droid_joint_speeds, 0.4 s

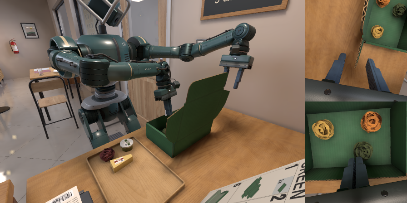R joints 86 3 -96 94 70 -86 92, 427 69 914, 27 -2 -96, 2 -100 3, 2. L joints 87 23 -56 43 77 -106 -79, 622 234 1051, -1 -23 -97, -99 13 -2, 41. Torso joints 395. Base. Camera 797 -419 1235, -64 65 -40, 72 69 -2

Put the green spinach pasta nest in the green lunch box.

[-0.06, 0.04, -0.03, 0.00, -0.06, 0.04, 0.08, 0.50, 0.00, 0.00, 0.00, 0.00, 0.00, 0.00, 0.00, 0.63, 0.000, 0.000, 0.000, 0.000]
